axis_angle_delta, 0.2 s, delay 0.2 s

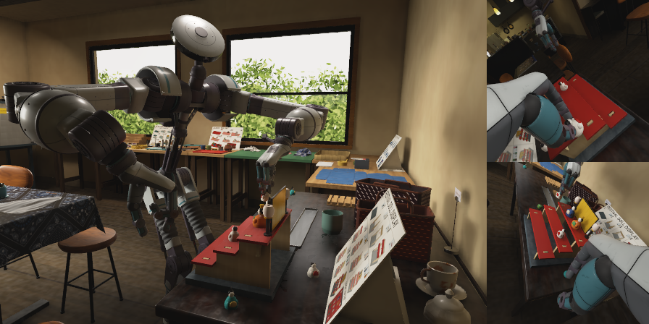R 613 -562 226, 0 0 -100, 31 95 0, 19, tips 21 31 154, 22 85 155, 8 54 93. L 578 -78 226, 1 -5 -100, -17 98 -5, 1, tips 21 -42 153, 24 -72 155, 9 -55 79. Base. Camera 1252 -967 496, -65 74 -15, 75 66 1

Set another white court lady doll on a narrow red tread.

right position: 0.0 0.0 0.0; rotation: 0.95 -0.30 0.01 0.1; thumb: 0.0 0.0 0.0; index: 0.0 0.0 0.0; middle: 0.0 0.0 0.0
left position: 0.4 -10.5 -1.5; rotation: -0.02 -0.02 -1.00 13.8; gripper: 0.0; thumb: 0.2 -0.7 -0.2; index: 0.1 0.7 -0.2; middle: 0.0 0.0 0.0
base: 0.0 0.0 0.0
